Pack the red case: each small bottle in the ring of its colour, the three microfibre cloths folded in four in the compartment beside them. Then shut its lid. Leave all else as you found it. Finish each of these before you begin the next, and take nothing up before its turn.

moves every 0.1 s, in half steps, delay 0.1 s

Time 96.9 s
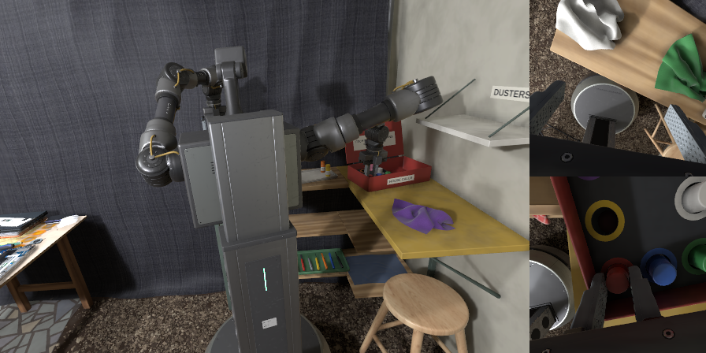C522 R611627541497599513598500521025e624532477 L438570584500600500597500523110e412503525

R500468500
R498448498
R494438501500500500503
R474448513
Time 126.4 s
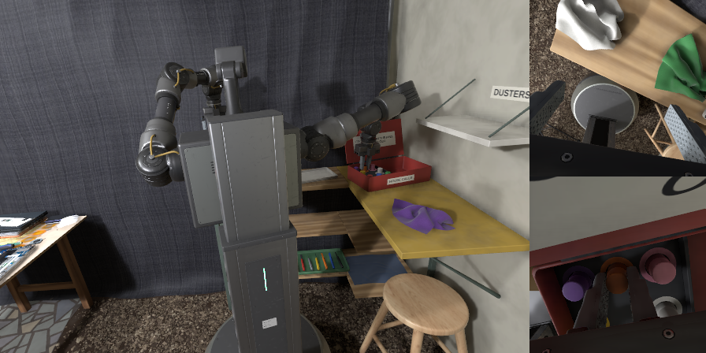C522 R616626572497599513598500521021e623536505 L438570584500600500597500523110e412503525

R498500500500500500510
R498500500500500500505
hold
hold
hold
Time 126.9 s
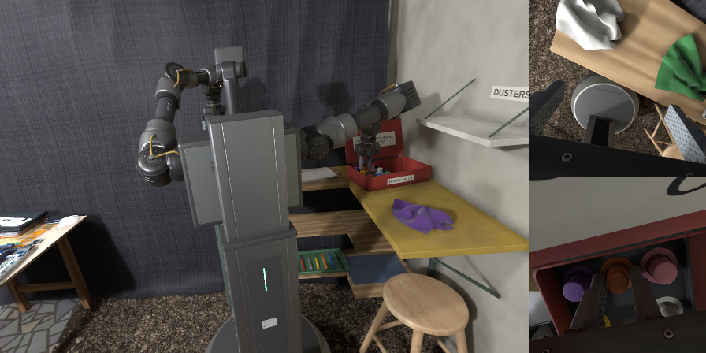C522 R616627572497599513598500521026e623536506 L438570584500600500597500523110e412503525

hold
R500486500
R500468500
R500448500
R500436498500500500503
R499430490
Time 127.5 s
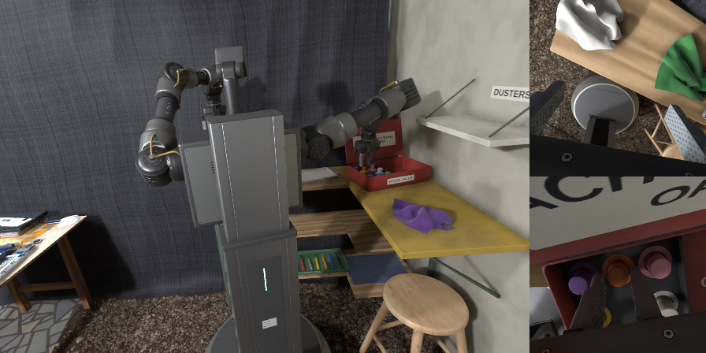C522 R616621572497599513598500521026e622532505 L438570584500600500597500523110e412503525

R500432480500500500511e483450474
R501440460
R503442442500500500509
R502446430
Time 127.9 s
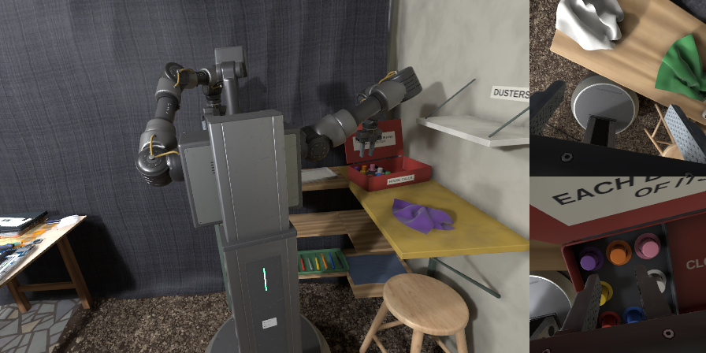C522 R616608568497599514598500521037e619523499 L438570584500600500597500523110e412503525

R503448426498500500509
R501448426
R501448428498500500505
R501458442
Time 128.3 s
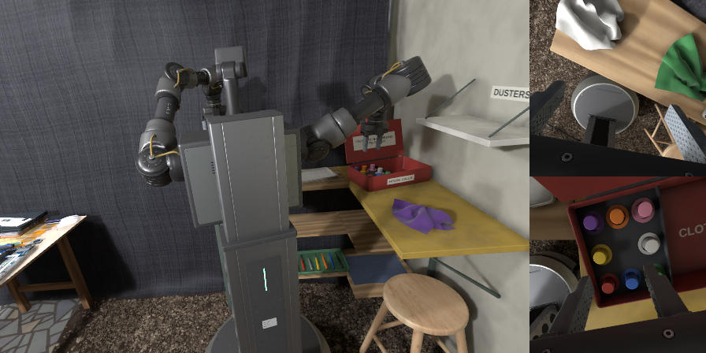C522 R617597554497599513598500521055e617516483 L438570584500600500597500524110e412503525

R501468456
R501484478
hold
hold
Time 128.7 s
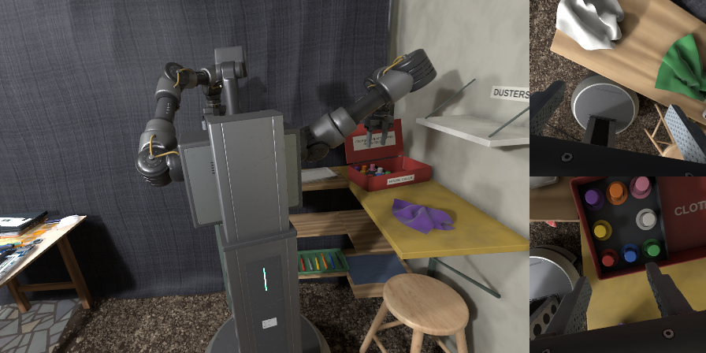C522 R617590544497599513598500521060e614512473 L438569584500600500597500523110e412503525

R500500500
hold
R500496498 L498496498
R500488500e500486498 L500488500e500486500
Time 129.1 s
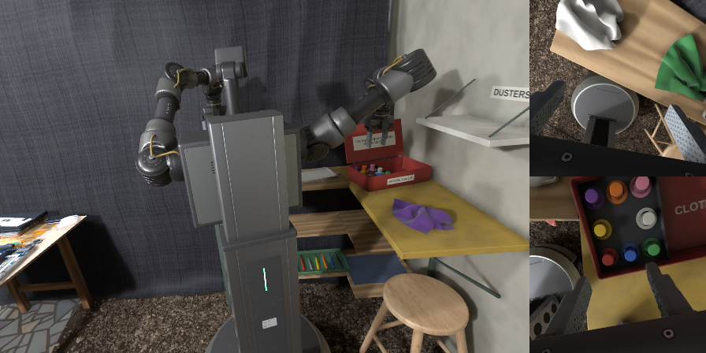C522 R617590544497599513598500521060e614512474 L438570584500600500597500523110e412503525

R500474500e500472500 L500474500e500472500
R500460500e500460500 L500460500e500460500
R498450500e498454498 L498450498e504456498
R498446500e496450498 L498446500e508454497
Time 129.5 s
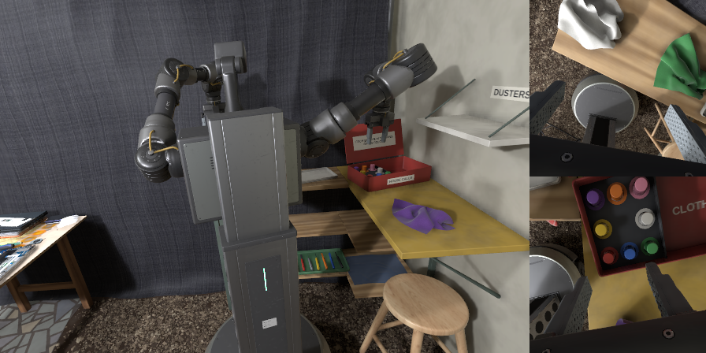C522 R617585544497599513598500521060e613507473 L438565584500600500597500523110e413498524

R500450500e498454498 L500452500e506456499
R500456500e500458498 L500456500e502458500
R500458500e500458500 L500458500e500458500
R500460500e500458500 L500460500e500458500
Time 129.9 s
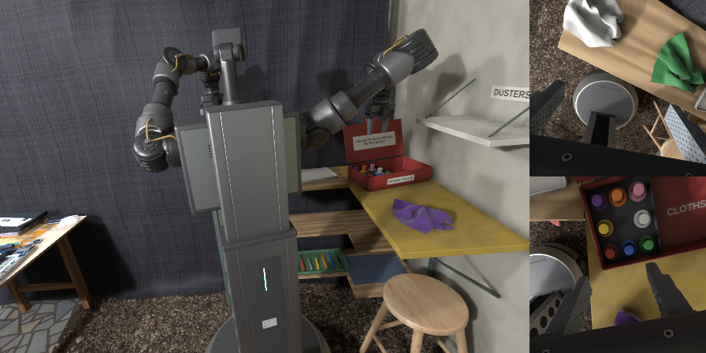C522 R617575544497599513598500521060e613498473 L438554584500600500597500523110e414489524

R500458500e500458500 L500460500e500458500
R500458500e500458498 L500458500e500458500
R500458500e500458498 L500458500e500458502
R500456500e500458498 L498456500e500458500
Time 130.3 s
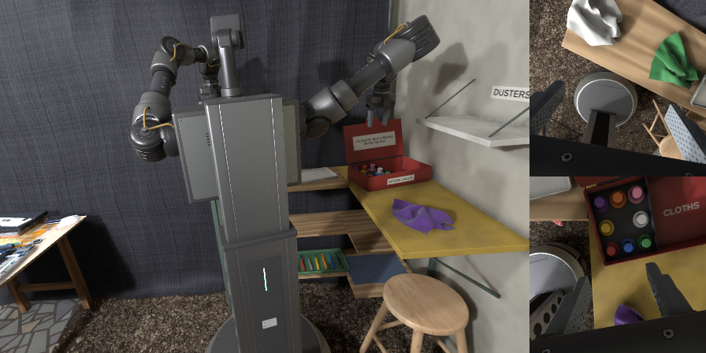C522 R617566544497599513598500521060e613489473 L438546584500600500597500523110e414480524

R498456500e500458498 L498458500e500458500
R498458500e500460498 L498460500e498458500
R500460500e500460500 L500460498e498460502
R500464500e502462500 L500464500e496460503
